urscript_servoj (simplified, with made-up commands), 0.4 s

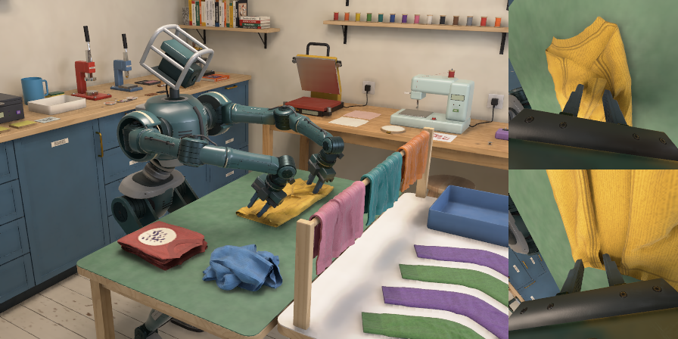R joints 94 15 -108 60 -55 102 -48, 468 -105 811, -55 0 -84, 84 1 -55, 36. L joints 93 14 -105 44 106 -109 -88, 536 189 815, -43 15 -89, 79 -42 -45, 36. Torso joints 253. Base. Camera 1361 -1491 1534, -51 79 -33, 84 55 0
right: servoj([1.6471, 0.2611, -1.8885, 1.0473, -0.9630, 1.7844, -0.8337])
right: rq_move(171)
left: servoj([1.6161, 0.2427, -1.8287, 0.7699, 1.8574, -1.8990, -1.5319])
left: rq_move(171)
set_torso([0.253])
set_base([0.000, 0.000, 0.0000])

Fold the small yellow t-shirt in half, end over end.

right: servoj([1.6610, 0.2458, -1.8882, 1.0160, -1.0033, 1.7536, -0.8533])
left: servoj([1.6347, 0.2304, -1.8509, 0.7450, 1.8670, -1.8491, -1.5675])
set_torso([0.255])
